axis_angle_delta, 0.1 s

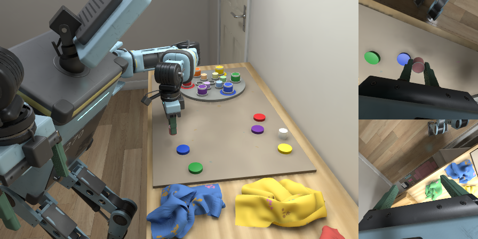R 342 -403 1125, 0 0 -100, 0 100 0, 110. L 354 171 886, 0 0 -100, -50 87 0, 29. Base. Camera 700 -668 1484, -30 79 -53, 95 32 -6

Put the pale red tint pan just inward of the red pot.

right position: 0.0 0.0 0.0; rotation: -0.93 0.31 0.21 0.1
left position: -0.4 5.3 0.4; rotation: 0.90 0.44 0.04 0.3; gripper: 0.0
base: 0.0 0.0 0.0
